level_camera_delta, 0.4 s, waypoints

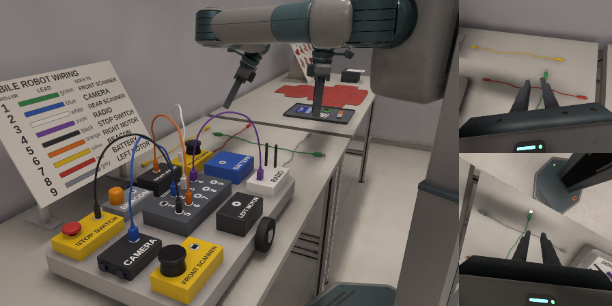R 296 363 1229, -3 100 0, -13 0 -99, 28. L -9 391 1427, -45 89 6, 15 1 99, 28. Base. Camera 542, 0 39 92, 100 0 0

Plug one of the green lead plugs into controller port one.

R537579522496519478500 L514599525515521560500 B500500500
